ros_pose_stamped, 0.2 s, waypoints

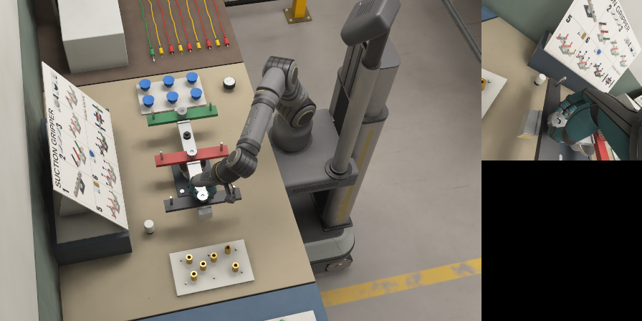R 419 281 939, -1 1 -100, 88 -47 -2, 23, tips 13 21 104, 21 57 105, 5 57 106. Base. Camera 602 1211 2491, -17 -54 -82, -97 23 5
pose: {position: {x: 0.4191, y: 0.2807, z: 0.9395}, orientation: {x: -0.858, y: -0.513, z: 0.003, w: 0.007}}
gripper: {position: 0.0228}
thumb: {thumb_x: 0.0133, thumb_y: 0.0214, thumb_z: 0.1044}
index: {index_x: 0.0206, index_y: 0.0568, index_z: 0.1051}
middle: {middle_x: 0.0047, middle_y: 0.0568, middle_z: 0.1056}
base: {forward: 0.0000, left: 0.0000, turn_left: 0.000}

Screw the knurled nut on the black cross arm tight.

pose: {position: {x: 0.4196, y: 0.2796, z: 0.9388}, orientation: {x: -0.946, y: -0.323, z: 0.002, w: 0.001}}
gripper: {position: 0.0077}
thumb: {thumb_x: 0.0135, thumb_y: 0.0322, thumb_z: 0.1019}
index: {index_x: 0.0192, index_y: 0.0512, index_z: 0.1041}
middle: {middle_x: 0.0047, middle_y: 0.0499, middle_z: 0.1034}
